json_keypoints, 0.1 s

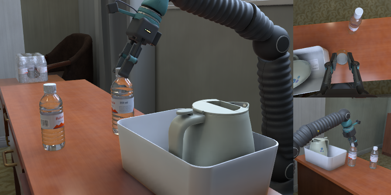R 612 -34 206, 49 -2 -87, -5 -100 -1, 30. Camera 919 716 335, -43 -87 -24, -89 45 0
{"arm": {"points": [553.0, -31.6, 310.4, 613.5, -9.0, 206.2, 611.1, -58.5, 205.9]}}

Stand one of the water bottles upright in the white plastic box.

{"arm": {"points": [546.5, -24.0, 363.8, 606.3, -5.6, 260.0, 606.8, -40.4, 259.9]}}
